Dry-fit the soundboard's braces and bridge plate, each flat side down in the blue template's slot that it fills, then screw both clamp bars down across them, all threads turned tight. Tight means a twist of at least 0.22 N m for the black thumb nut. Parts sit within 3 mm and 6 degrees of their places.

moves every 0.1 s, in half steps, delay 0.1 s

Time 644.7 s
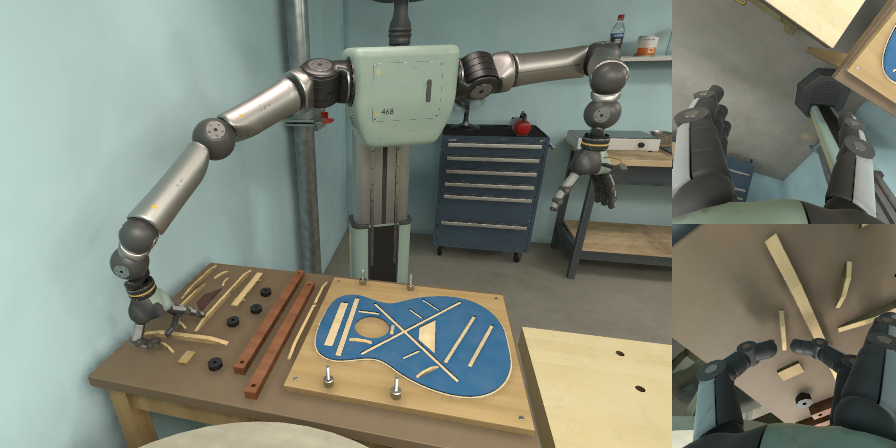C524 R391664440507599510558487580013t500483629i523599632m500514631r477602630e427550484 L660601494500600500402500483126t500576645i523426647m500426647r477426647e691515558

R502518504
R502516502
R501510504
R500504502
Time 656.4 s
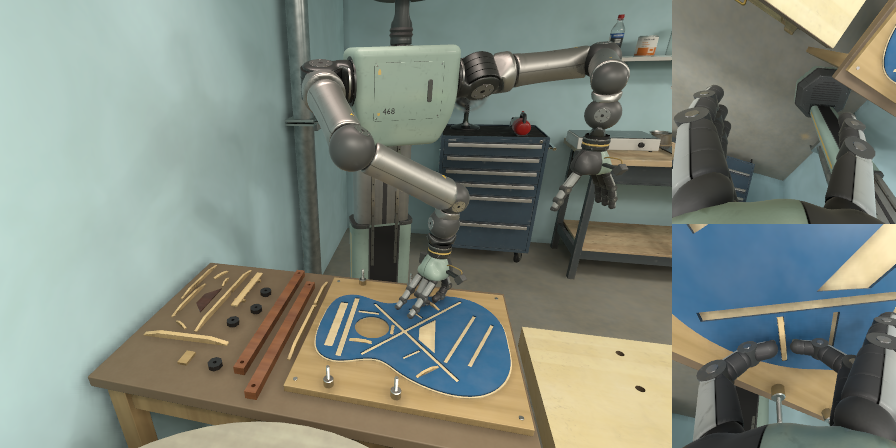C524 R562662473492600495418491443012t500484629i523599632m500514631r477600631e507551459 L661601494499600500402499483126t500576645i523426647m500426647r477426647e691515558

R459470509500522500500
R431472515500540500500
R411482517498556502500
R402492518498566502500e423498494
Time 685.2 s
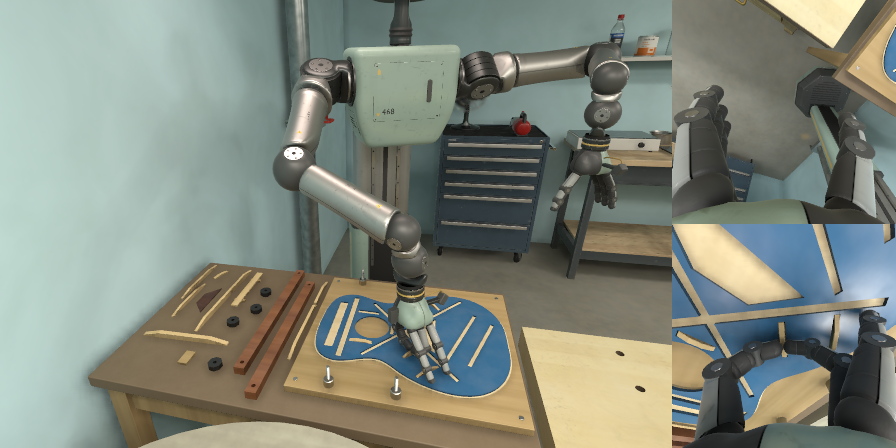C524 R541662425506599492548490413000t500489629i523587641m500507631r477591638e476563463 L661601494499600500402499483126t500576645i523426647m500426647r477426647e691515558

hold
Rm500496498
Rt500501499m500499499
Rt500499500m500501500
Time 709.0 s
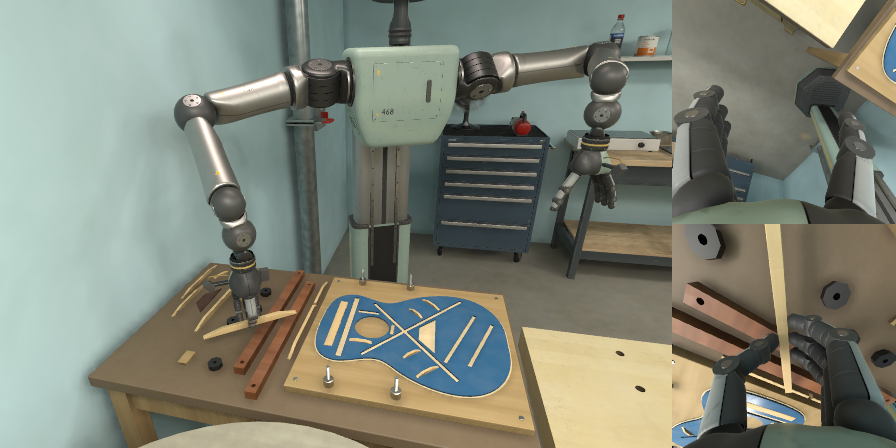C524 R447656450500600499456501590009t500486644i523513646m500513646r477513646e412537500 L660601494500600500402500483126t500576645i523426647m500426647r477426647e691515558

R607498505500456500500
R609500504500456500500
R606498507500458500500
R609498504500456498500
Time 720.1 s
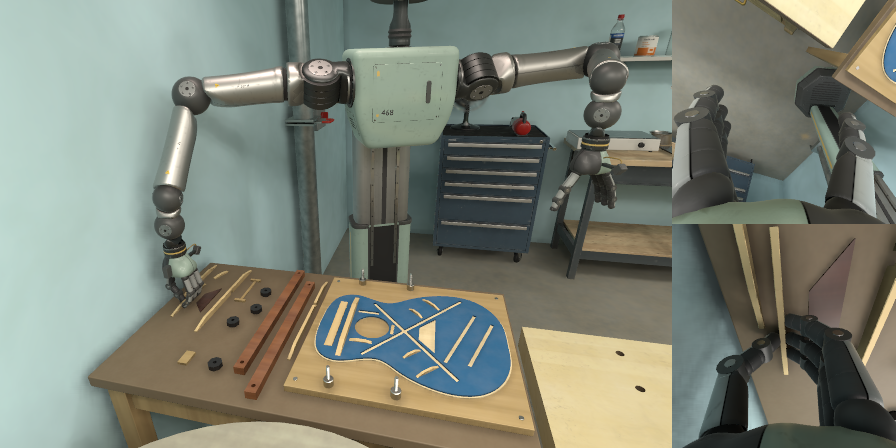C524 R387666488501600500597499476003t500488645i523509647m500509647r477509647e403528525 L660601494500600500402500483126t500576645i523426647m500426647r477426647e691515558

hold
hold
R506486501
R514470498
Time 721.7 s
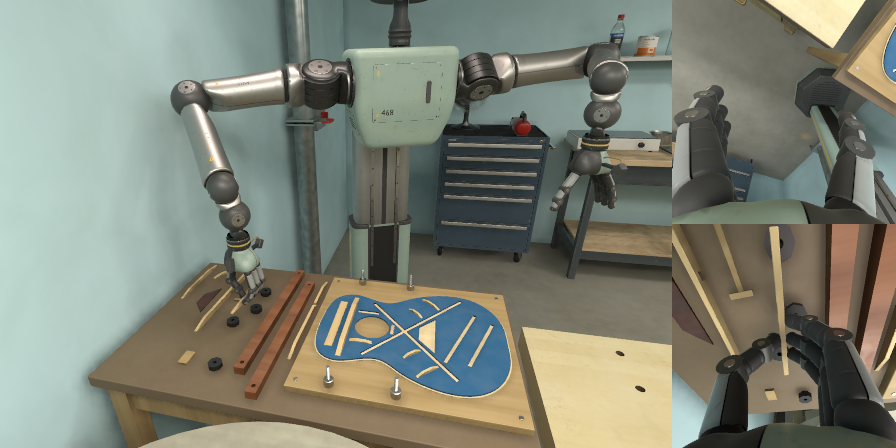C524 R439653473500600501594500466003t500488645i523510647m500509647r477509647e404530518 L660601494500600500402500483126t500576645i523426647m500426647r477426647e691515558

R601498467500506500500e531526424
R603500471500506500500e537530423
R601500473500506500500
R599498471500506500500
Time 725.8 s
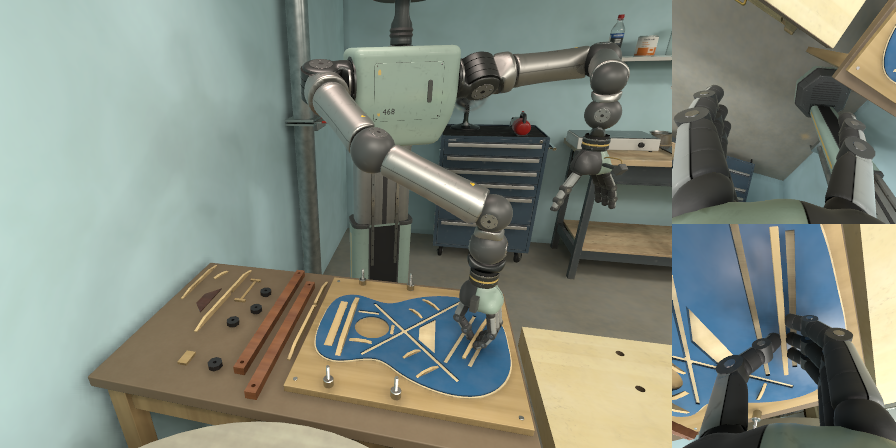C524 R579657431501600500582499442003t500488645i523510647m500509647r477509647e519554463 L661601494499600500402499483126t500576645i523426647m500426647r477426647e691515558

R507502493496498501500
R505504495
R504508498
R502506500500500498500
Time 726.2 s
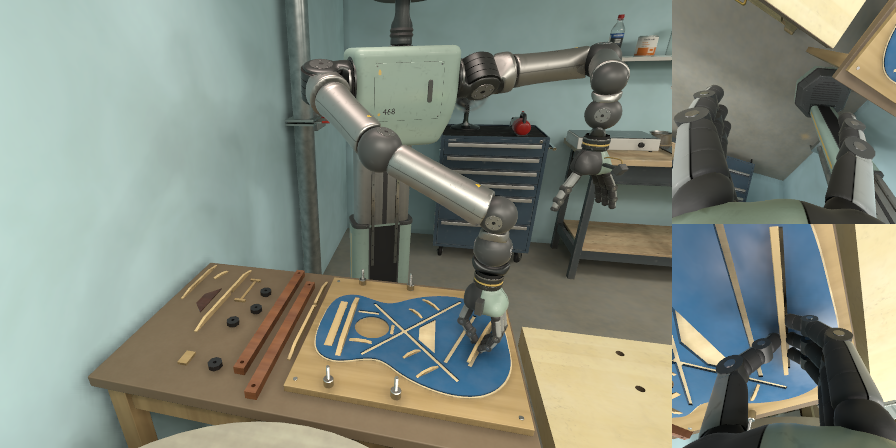C524 R581658429500600498582499443003t500488645i523510647m500509647r477509647e523554465 L661601494499600500402499483126t500576645i523426647m500426647r477426647e691515558

hold
hold
hold
hold
R496498502
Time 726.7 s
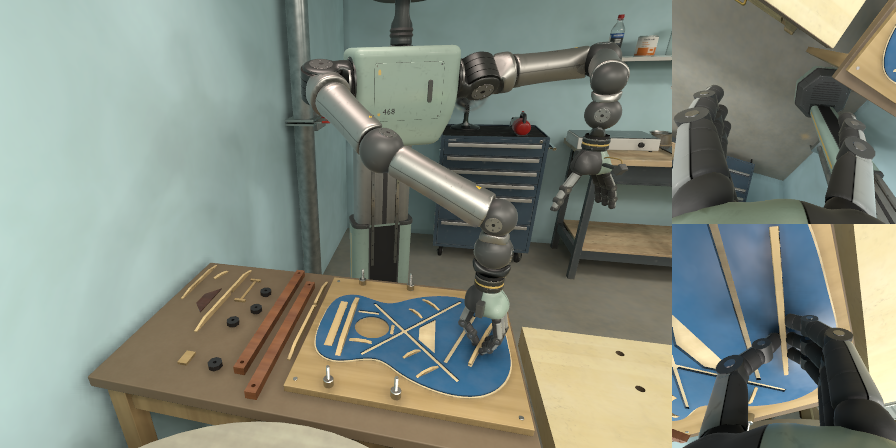C524 R581659429501600498582498443003t500488645i523510647m500509647r477509647e524555466 L661601494499600500402499483126t500576645i523426647m500426647r477426647e691515558

hold
Ri500497499m500496498
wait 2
R496500502
hold
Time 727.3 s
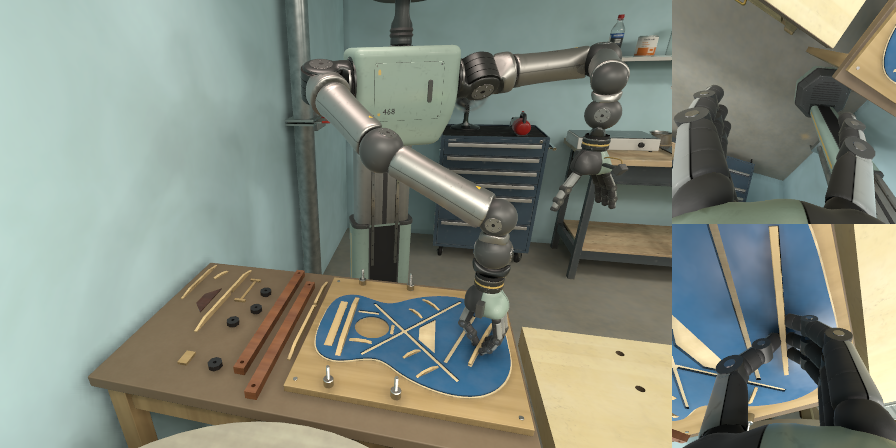C524 R581659429501600498582498443003t500488645i523509647m500509646r477509647e524555466 L661601494499600500402499483126t500576645i523426647m500426647r477426647e691515558

R499500504
R499500504
R497500504502500500500
hold
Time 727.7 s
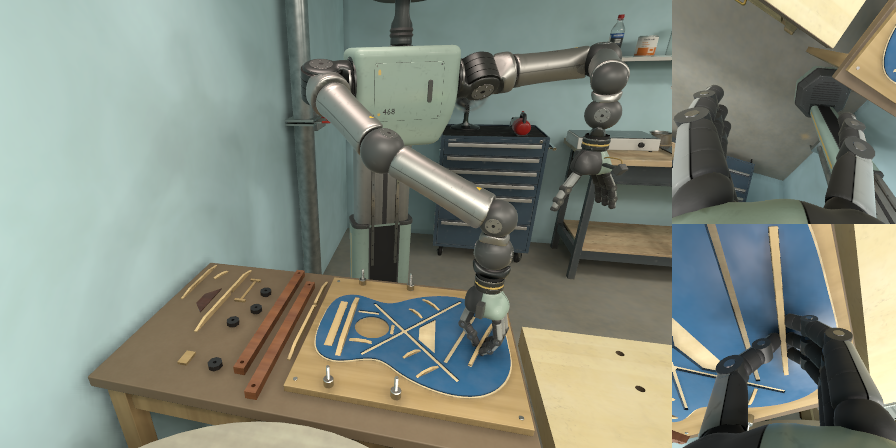C524 R582659429501600498582498443003t500488645i523509647m500509646r477509647e524555466 L661601494499600500402499483126t500576645i523426647m500426647r477426647e691515558

R497500504
R497500504500500498500
hold
hold
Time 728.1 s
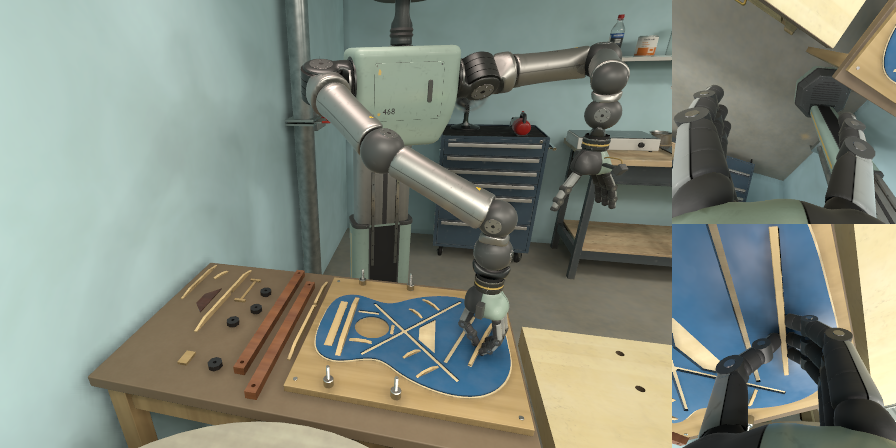C524 R582660429502600499582498443003t500488645i523509647m500509647r477509647e524555466 L661601494499600500402499483126t500576645i523426647m500426647r477426647e691515558

hold
R496500502502500500500t500503499i500498499m500497499
Rt500501500i500499500m500499500r500499500
Rt500499500i500501500m500501500r500501500
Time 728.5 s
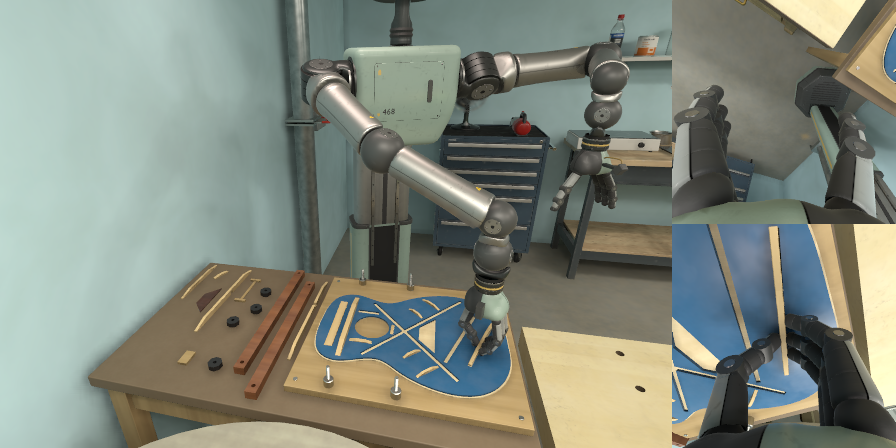C524 R582660429502600500582498443003t500488645i523510647m500509647r477509647e525555467 L661601494499600500402499483126t500576645i523426647m500426647r477426647e691515558

hold
Rt500499500i500501500m500501500r500501500
Rt500498500i500501500m500501500r500502500
Rt500496500i500504500m500504500r500504500
Rt500494500i500505500m500505500r500505500
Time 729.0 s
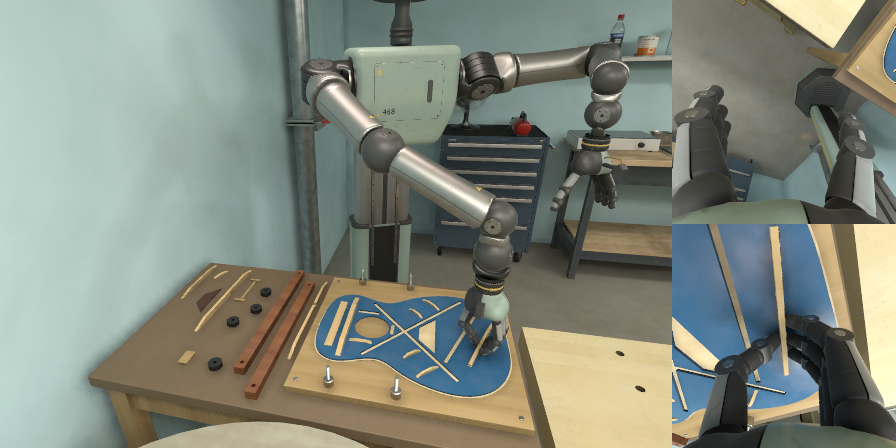C524 R582660429502600500582498443006t500487644i523511647m500511647r477511647e525555467 L661601494499600500402499483126t500576645i523426647m500426647r477426647e691515558

Rt500494500i500506500m500505500r500505500
Rm500504500r500505500
Rt500496500m500503500
Rt500497501i500502500
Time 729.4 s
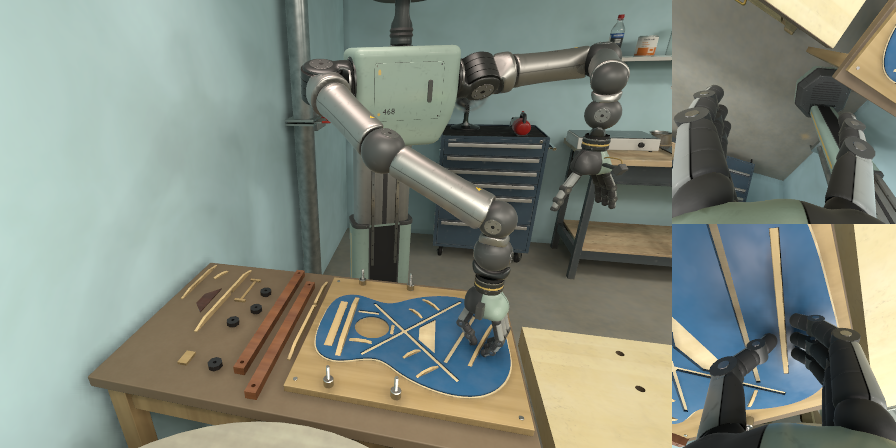C524 R582660429502600500582498443016t500482644i523516646m500516646r477516646e525555467 L661601494499600500402499483126t500576645i523426647m500426647r477426647e691515558

Ri500501500
Rt500504499i500497499m500497499r500497499
Rt500511496i500493498m500493498r500494498
R497498504t500514495i500492498m500492498r500492498
R495486505t500507497i500498499m500498499r500498499
R486474504t500493502i500507501m500507501r500506501
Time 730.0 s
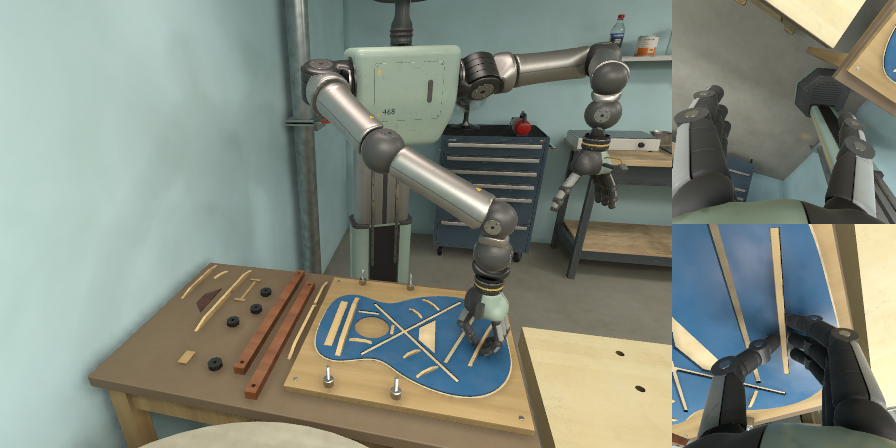C524 R581660430502600500582499443005t500489642i523512645m500511645r477512645e525555467 L661601494499600500402499483126t500576645i523426647m500426647r477426647e691515558

R465466506500498500500t500484504i500513502m500513502r500512502
R441466513500496500500t500484504m500512502r500511502e423480463
R418476518500494500500
R400490523500490500500t500494501
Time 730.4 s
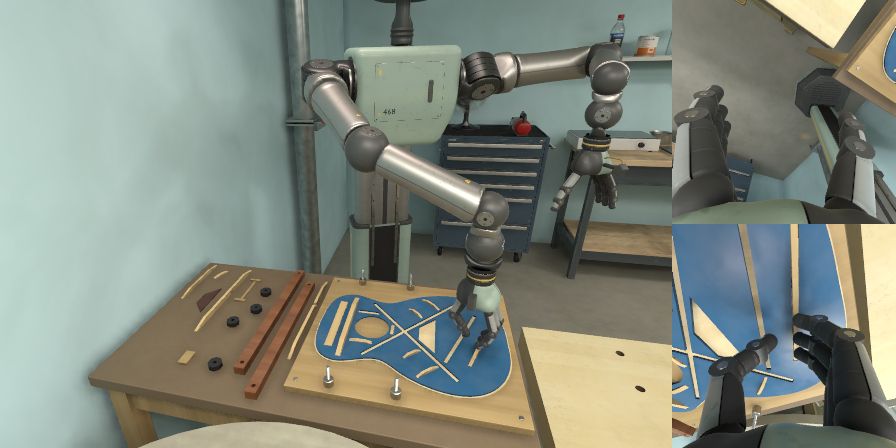C524 R573653431502600499583498445025t500479644i523521647m500521647r477521646e507551459 L661601494499600500402499483126t500576645i523426647m500426647r477426647e691515558

R392496526502490500500r500502500
R392498526502490500500i500501500
R396498525502490500500
R394500525500490502500e404488504
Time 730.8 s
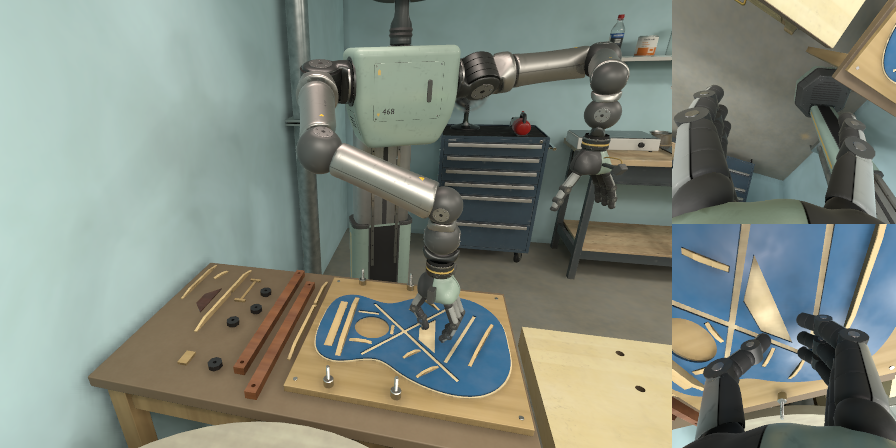C524 R553652435502600499587498450030t500475645i523523647m500523647r477523647e487551457 L661601494499600500402499483126t500576645i523426647m500426647r477426647e691515558

R396498523500490502500
R392498524502490500500
R394498523502490500500
R390500524500490500500
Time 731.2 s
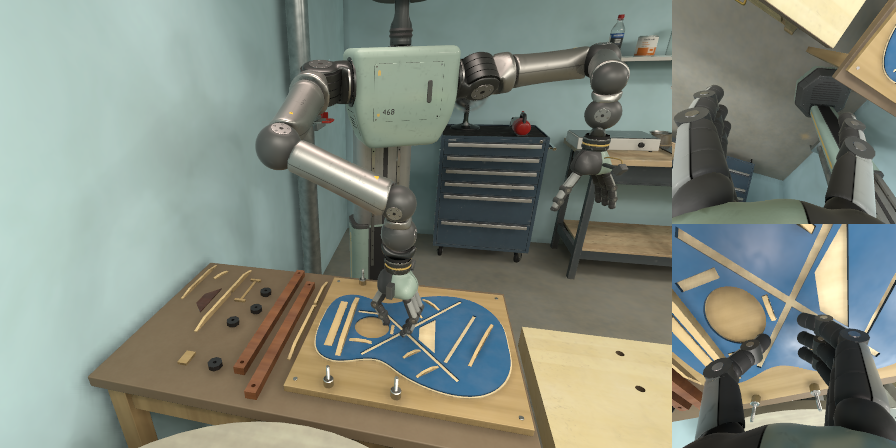C524 R531652440502600500590498457030t500475645i523524647m500523647r477524647e465549459 L661601494499600500402499483126t500576645i523426647m500426647r477426647e691515558

R394500523500490500500
R394500523500490502500e418478537
R396498523500490502500
R394498523500490500500
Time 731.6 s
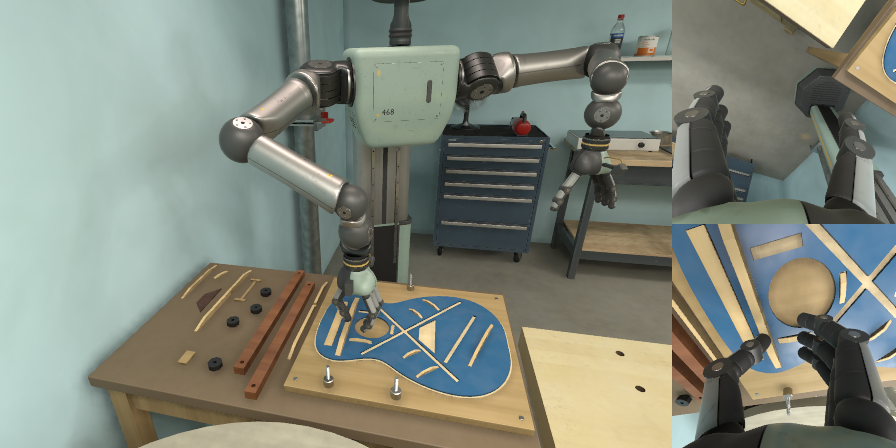C524 R508652445501600500593499464030t500475645i523524647m500523647r477524647e445546467 L661601494499600500402499483126t500576645i523426647m500426647r477426647e691515558

R392502524502490500500
R396504523502490500500
R404510522500492500500
R410516521500492502500
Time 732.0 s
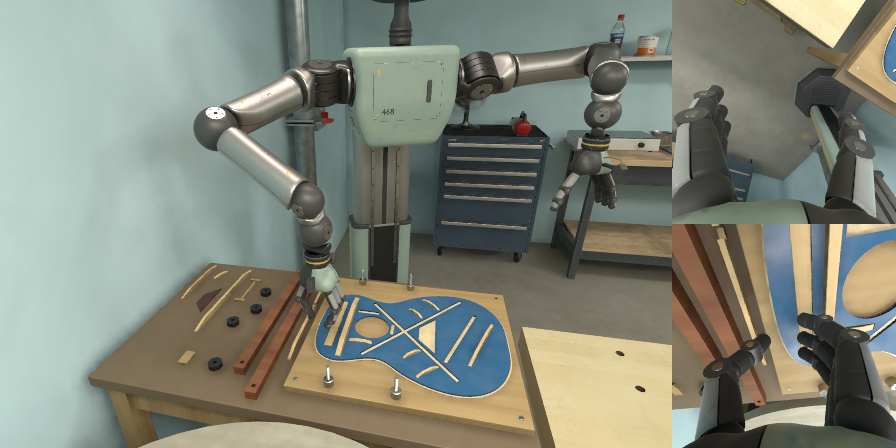C524 R483653450501600500596499472030t500475645i523524647m500523647r477524647e425541482 L661601494499600500402499483126t500576645i523426647m500426647r477426647e691515558

R426520517500492502500
R439520514500494500500e477494527
R455516512500496500500e484492518
R469510508
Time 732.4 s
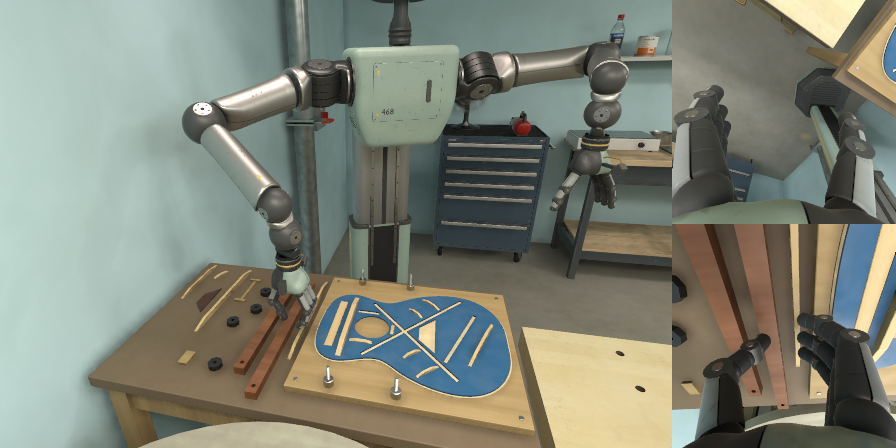C524 R469657453501600501597500476030t500475645i523524647m500523647r477524647e420540488 L660601494499600500402499483126t500576645i523426647m500426647r477426647e691515558

R484506504
R494502503
hold
hold
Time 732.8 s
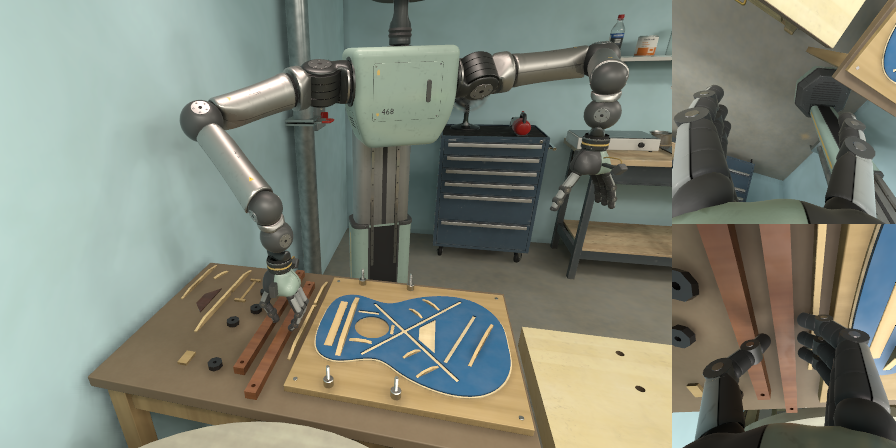C524 R465659453500600500597500477030t500475645i523524647m500523647r477524647e419540490 L661601494500600500402499483126t500576645i523426647m500426647r477426647e691515558

hold
hold
R500498502
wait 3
R500506502
R500514502
R498518502
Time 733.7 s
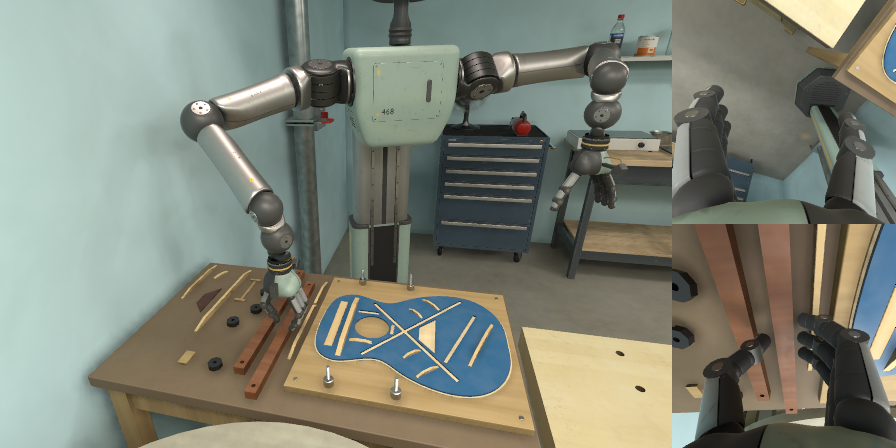C524 R465660454500600501597500477030t500475645i523524647m500523647r477524647e419540489 L661601494499600500402499483126t500576645i523426647m500426647r477426647e691515558

R500518502
R500516502
R500512502500498500500
R500506502
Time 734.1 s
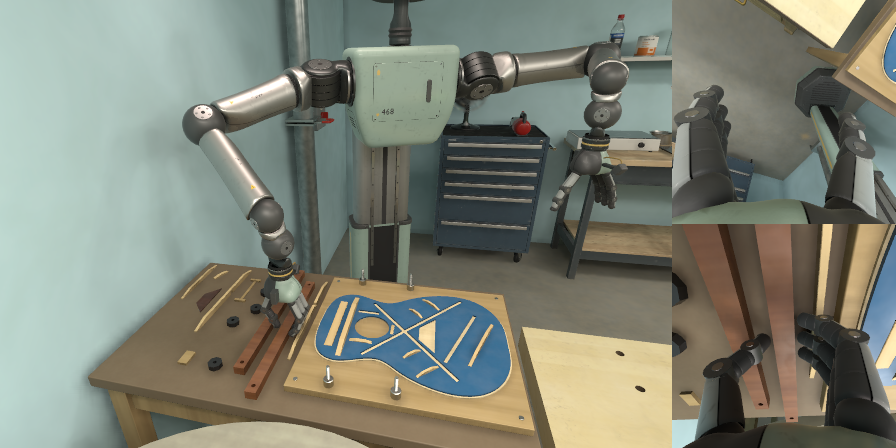C524 R465663453500600501597500477030t500475645i523524647m500523647r477524647e420542488 L660601494500600500402499483126t500576645i523426647m500426647r477426647e691515558

R498502502
hold
hold
Rt500501500i500498500m500498500r500498500
Rt500505500i500495500m500495500r500495500
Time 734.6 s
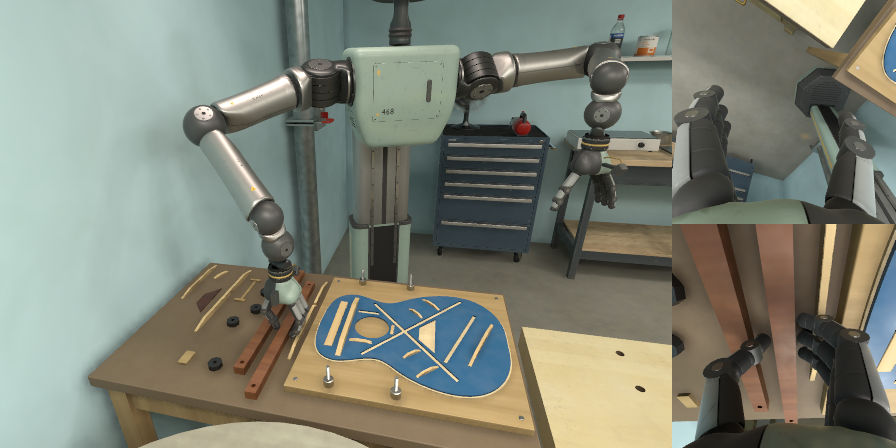C524 R465664454500600501598500478030t500475645i523524647m500523647r477524647e421542488 L660601494500600500402499483126t500576645i523426647m500426647r477426647e691515558

hold
Ri500495500m500495500r500495500
R500498502t500501500i500499500m500499500r500499500
Rt500508497i500496498m500495498r500496498
Rt500516493i500492497m500492497r500493497
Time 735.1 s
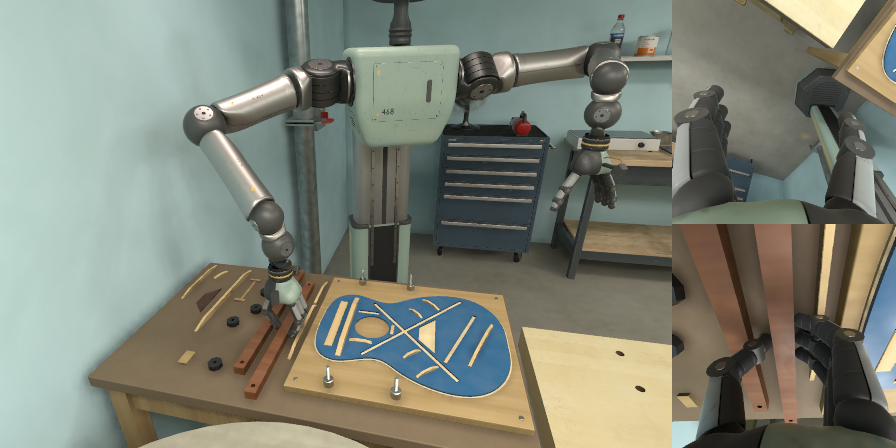C524 R465664454500600501597500478024t500478645i523520647m500520647r477520647e421542488 L661601494499600500402499483126t500576645i523426647m500426647r477426647e691515558

Rt500520491i500490496m500490496r500491496
Rr500491497
Rt500519492i500489496m500489496r500490497
hold
Ri500489497
hold
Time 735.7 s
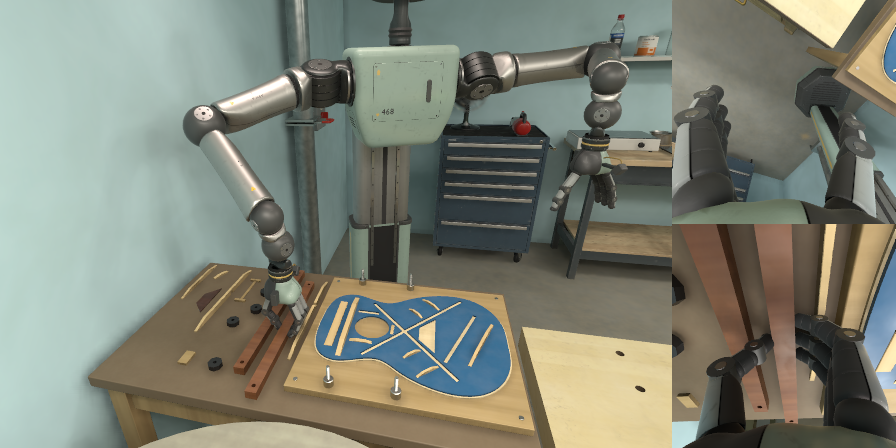C524 R465664454500600501597500478020t500480644i523519646m500519646r477519646e421542488 L660601494500600500402499483126t500576645i523426647m500426647r477426647e691515558

R500494502
R498480502
R494464503
R477462509500502500500
R457468513
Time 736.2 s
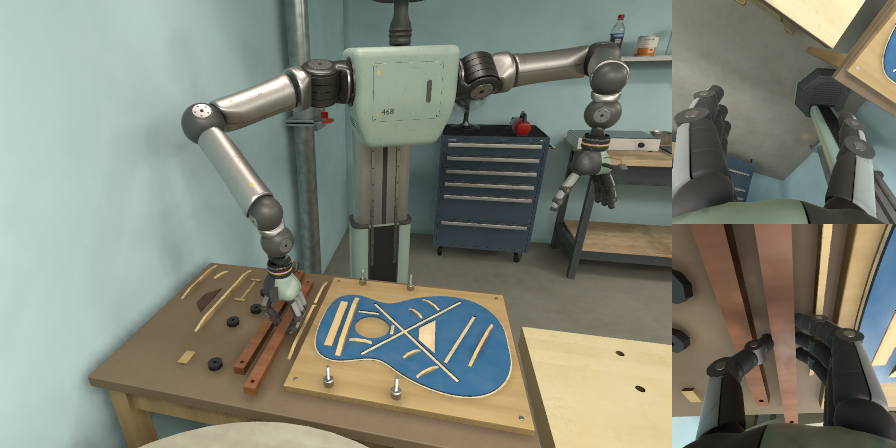C524 R465660454500600501598500478020t500480644i523518646m500519646r477519646e419541490 L660601494500600500402499483126t500576645i523426647m500426647r477426647e691515558

R447484515
R447496515
R463510513
R481514506
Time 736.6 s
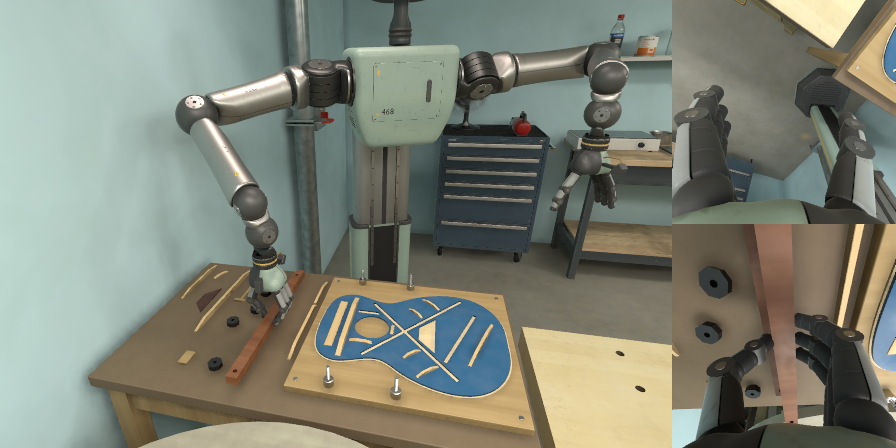C524 R455657456500600501597500477020t500480644i523518646m500519646r477519646e414537497 L660601494499600500402499483126t500576645i523426647m500426647r477426647e691515558

R492510503
hold
R500498502
hold
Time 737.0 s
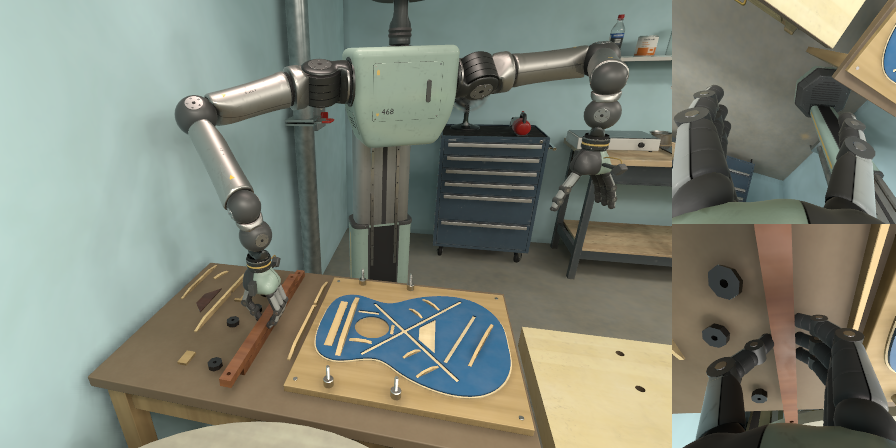C524 R452659457500600501597500477020t500480644i523518646m500519646r477519646e413537498 L660601494500600500402500483126t500576645i523426647m500426647r477426647e691515558

Rt500514495i500492497m500491497r500492498
Rt500505498i500497499m500497499r500497499
Rt500499500i500501500m500501500r500501500
hold
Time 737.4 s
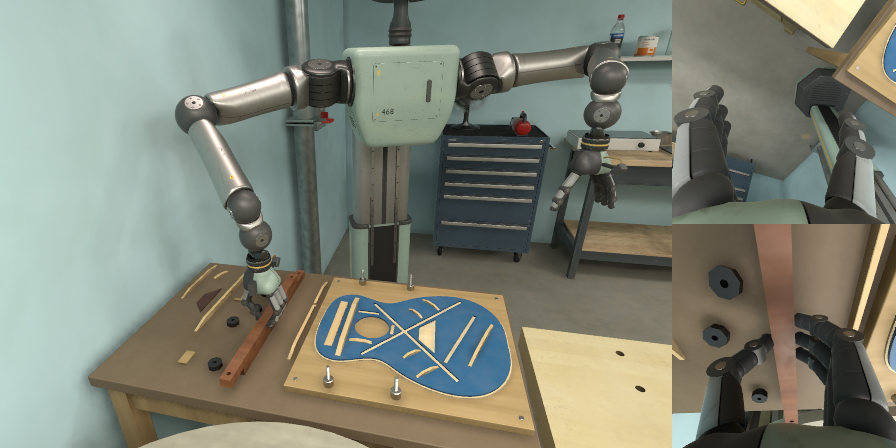C524 R452659457500600501597500477021t500480644i523519646m500519646r477519646e413537498 L660601494500600500402500483126t500576645i523426647m500426647r477426647e691515558

Ri500501500m500501500r500501500
Rt500499500i500501500m500501500r500501500
Rt500497500i500503500m500503500r500503500
Ri500503500m500503500
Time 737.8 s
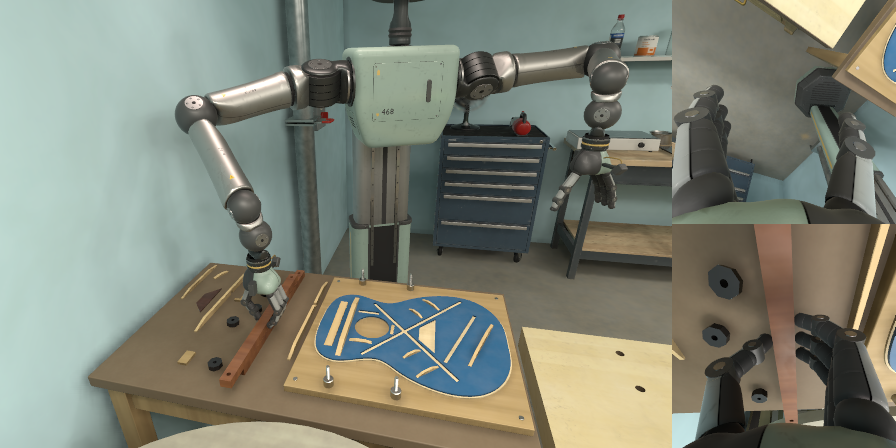C524 R452659457500600501597500477025t500478644i523521647m500521647r477521646e413537498 L660601494500600500402500483126t500576645i523426647m500426647r477426647e691515558

hold
Ri500503500m500503500r500502500
Rt500498500r500502500
Rt500498501
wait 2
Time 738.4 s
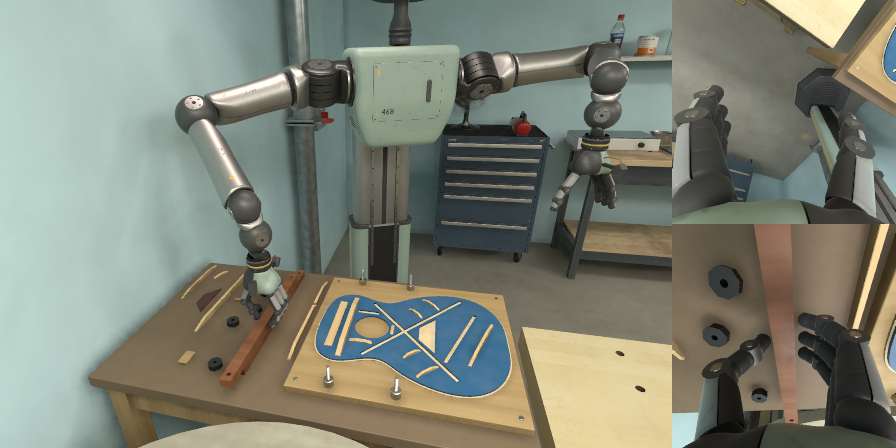C524 R452659457500600501597500477033t500474645i523525647m500525647r477525646e413537498 L660601494500600500402499483126t500576645i523426647m500426647r477426647e691515558

Rt500497501i500504501m500503501r500505501
Rt500486504i500517503m500514503r500517503
Rt500472505i500547500m500532504r500551499
Rt500460501i500561491m500542500r500565489
Rt500462498i500556484m500537497r500555484
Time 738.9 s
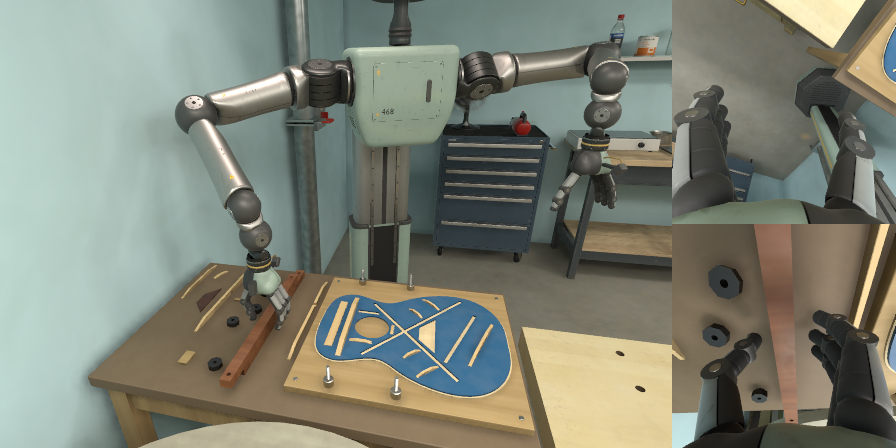C524 R452659457500600501597500477068t500458649i523552651m500544651r477554650e413537498 L660601494500600500402500483126t500576645i523426647m500426647r477426647e691515558

Rt500474496i500537481r500529486
Rt500484496r500513491
Rt500493497i500509492r500510492
hold
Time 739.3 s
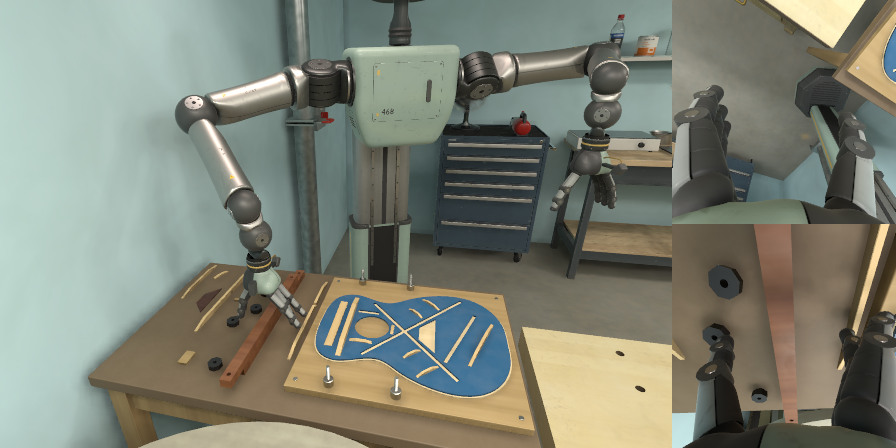C524 R452659457500600501597500477126t500427647i523597634m500574647r477597634e413537498 L660601494500600500402500483126t500576645i523426647m500426647r477426647e691515558

Rt500501499m500497500
R500494502t500505499m500493499
R500490502t500509499m500490499
R500490502t500511499m500490499
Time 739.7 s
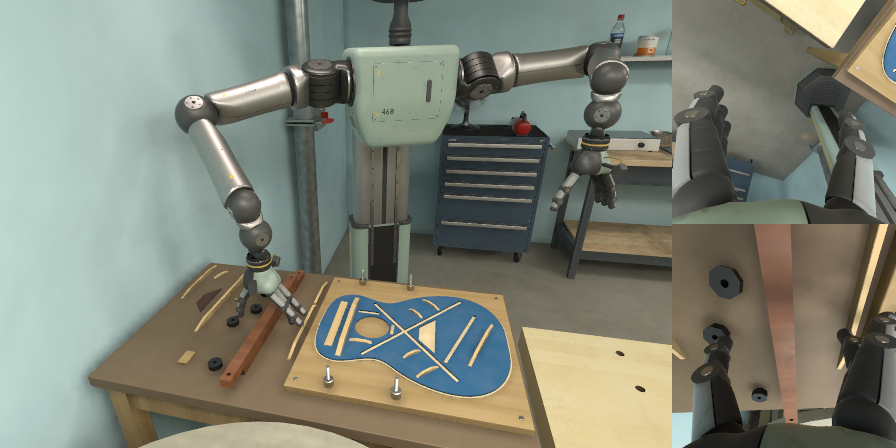C524 R452658457500600501597500477122t500429646i523598633m500568647r477602630e413537498 L660601494500600500402500483126t500576645i523426647m500426647r477426647e691515558

R501492504t500510500m500490500
R501492504t500508500m500490500
R502490504t500506500m500489500
R504486503t500506500m500488500
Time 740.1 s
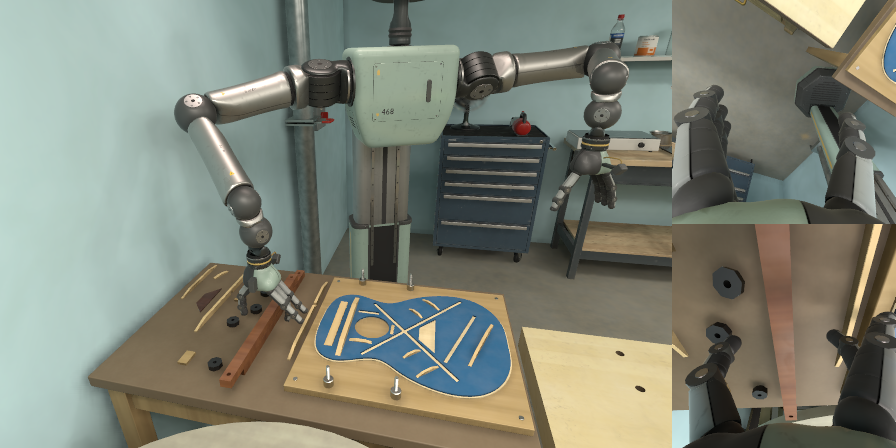C524 R452657457500600501597500477099t500440645i523598633m500556647r477602629e413537498 L660601494500600500402499483126t500576645i523426647m500426647r477426647e691515558

R509486505t500506500m500488499
R511486507t500507500m500488494
R513486508500500498500t500508499m500488489
R517486510499500494500t500509500m500489486
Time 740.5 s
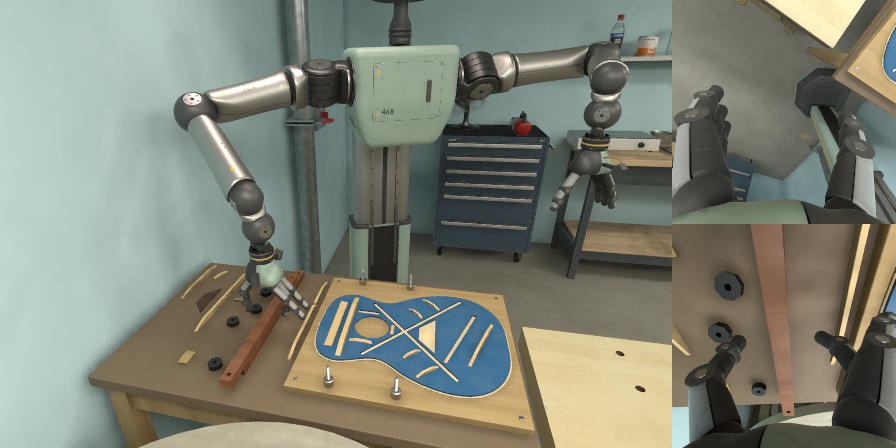C524 R454654458500600501597500477077t500446645i523598633m500541644r477602629e412536499 L660601494500600500402499483126t500576645i523426647m500426647r477426647e691515558

R522490511499500494500t500509497m500490489
R522492513497500492500t500509494m500490494
R526494515497500492500t500509491m500490498
R526496517499500492500t500509488m500490499
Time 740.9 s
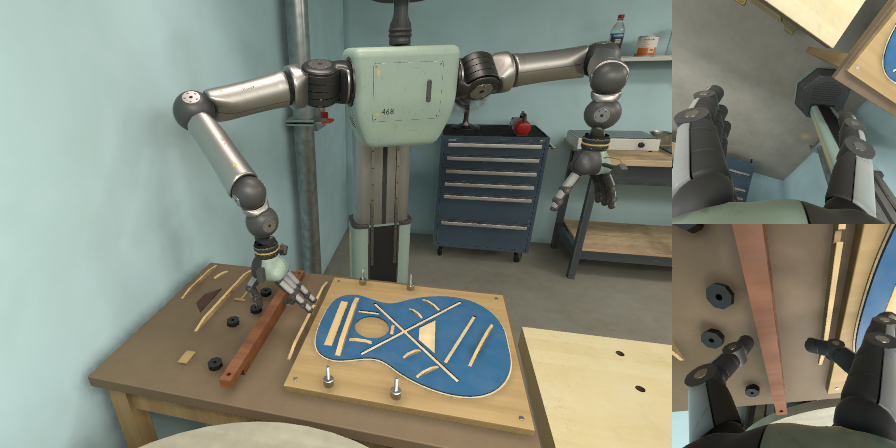C524 R460652461506600499597494477051t500458641i523598633m500527631r477602629e411535502 L660601494500600500402500483126t500576645i523426647m500426647r477426647e691515558

R528500517499500492500t500510488m500489499
R528502515497500492500t500510492m500495500
R528504515497500490500t500509496m500495500
R524506515499500490500t500507499m500496500
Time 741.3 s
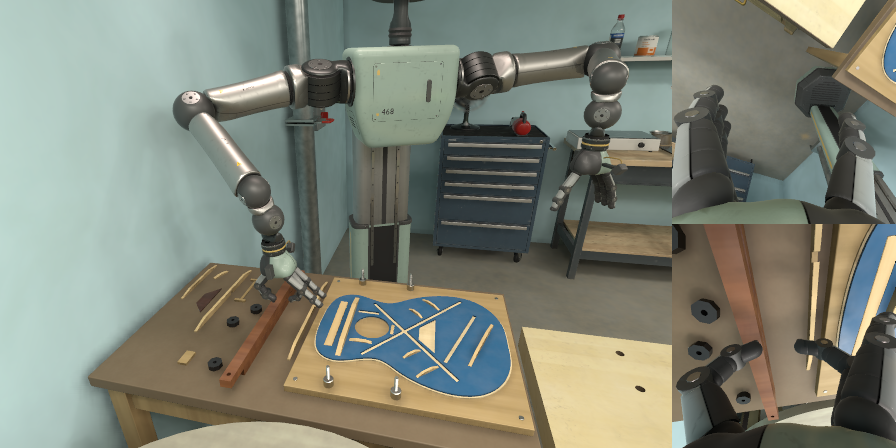C524 R466652463512599498597488477031t500470629i523598633m500518631r477602629e410535503 L661601494499600500402499483126t500576645i523426647m500426647r477426647e691515558

R524508515499500492500t500506500m500496500
R522508513497500494500t500507500
R520510514497500494500t500509500
R518510512497500492500t500502499m500497498e501498496
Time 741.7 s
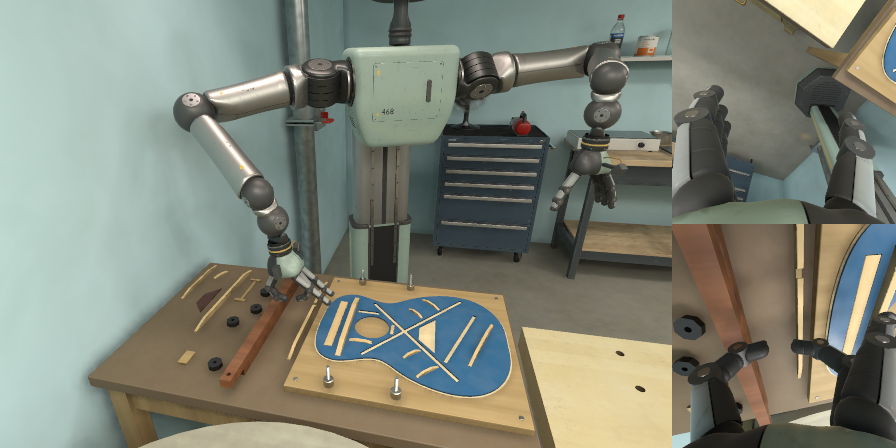C524 R471654466516599497596483477021t500476629i523598633m500515631r477602629e410536503 L660601494500600500402499483126t500576645i523426647m500426647r477426647e691515558

R517510510499500492500t500507496i500502498m500487493r500498502e503500494
R517510508499500494500t500501500i500505496m500500501r500500499
R513512510499500494500t500504501m500503502
R513510508497500494500t500501501m500506503r500501499
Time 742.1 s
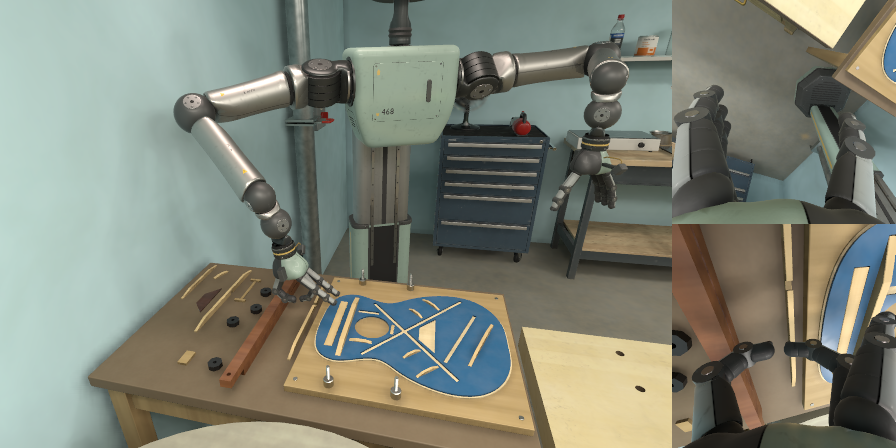C524 R475657468522598496595478477012t500481628i523599632m500511629r477600631e411537502 L660601494499600500402499483126t500576645i523426647m500426647r477426647e691515558

R511510509498500496500t500503501m500504501
R511510509498500496500r500502498
R509508507499500496500r500504497
R507508507499500496500
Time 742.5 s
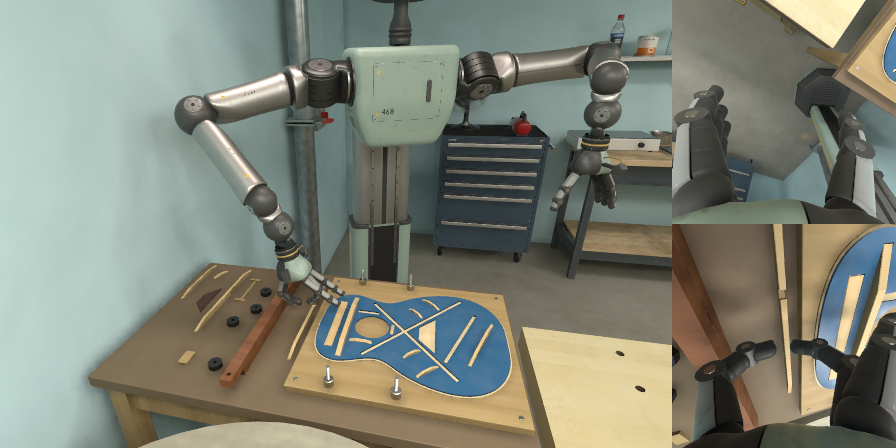C524 R477659469524597495594475477013t500483629i523602630m500514630r477600632e411538502 L660601494500600500402499483126t500576645i523426647m500426647r477426647e691515558

R509506505t500501500
R507506505500500498500r500501499
R507504505499500496500
R505504505
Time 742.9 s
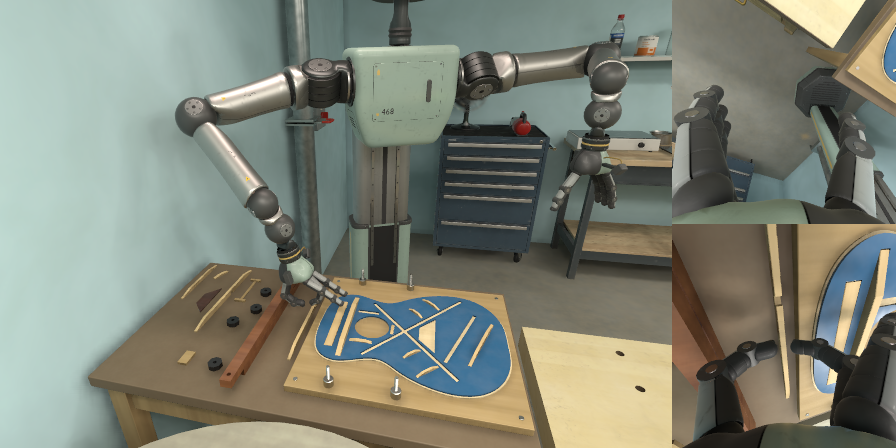C524 R479660470526596495594473477013t500484629i523602630m500515630r477603629e412539502 L661601494499600500402499483126t500576645i523426647m500426647r477426647e691515558

R502504504
R502502504
R502500502
hold
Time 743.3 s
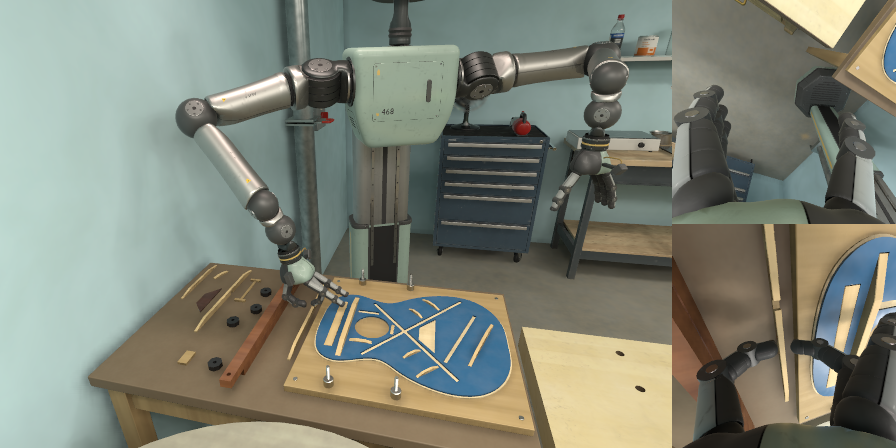C524 R480661470527596495593472477013t500484629i523602630m500515630r477603629e412540502 L660601494500600500402499483126t500576645i523426647m500426647r477426647e691515558

hold
hold
R500506502
R498514502
R499520504
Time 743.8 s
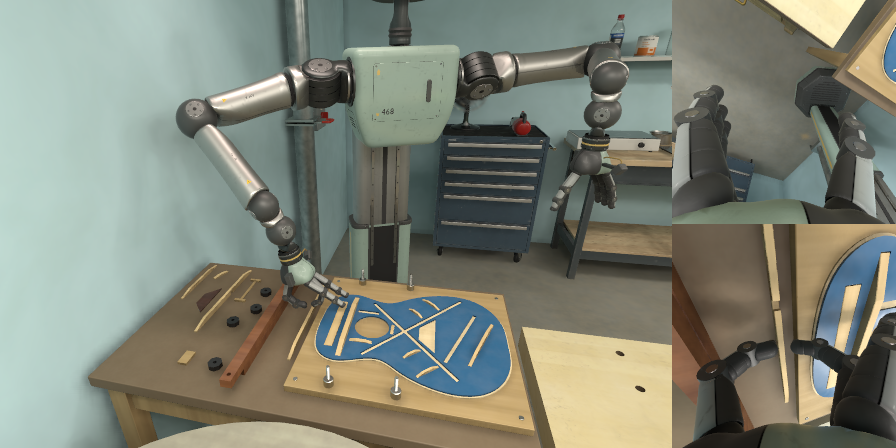C524 R480662470527596495593472477013t500484629i523602630m500515630r477602629e412540501 L660601494500600500402499483126t500576645i523426647m500426647r477426647e691515558

R500518502
R500516502
R500512502498500498500
R498506502
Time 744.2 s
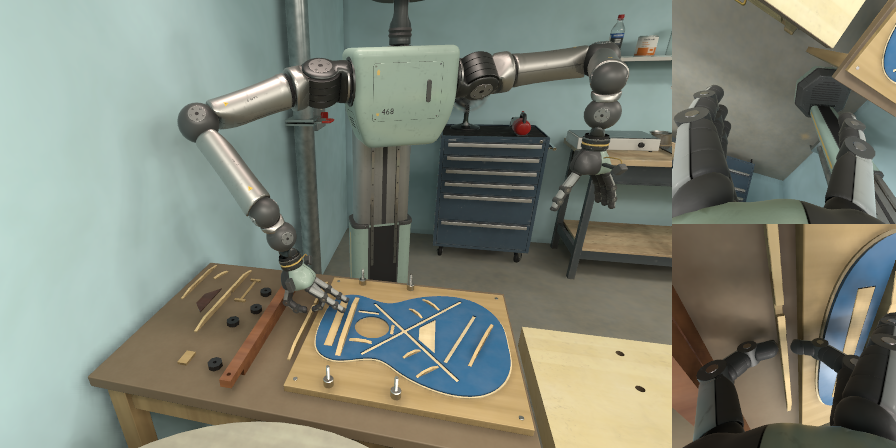C524 R480666470527596495593472477013t500484629i523602630m500515630r477602629e413542500 L661601494500600500402499483126t500576645i523426647m500426647r477426647e691515558

hold
hold
Rt500502500m500498500
Rt500505500m500495500
hold
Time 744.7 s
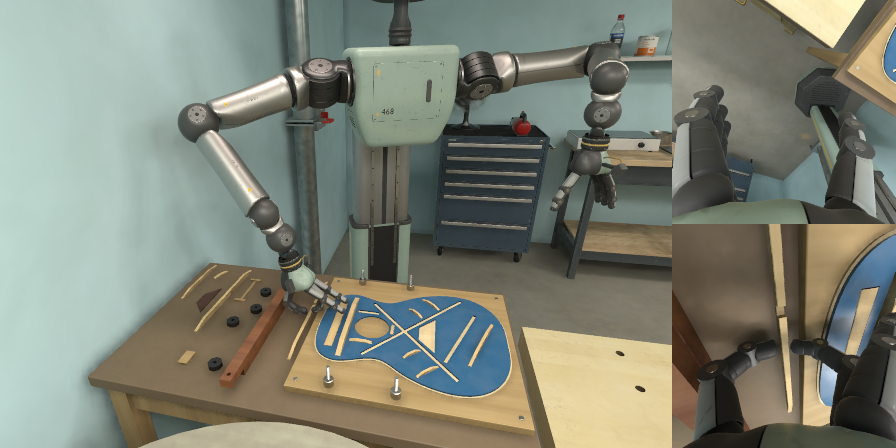C524 R480667470528596494593471478011t500485629i523602630m500514630r477602629e413542500 L660601494499600500402499483126t500576645i523426647m500426647r477426647e691515558

Rt500504500m500495500
Rt500504500m500495500
Rt500504500m500498500
Rt500499500
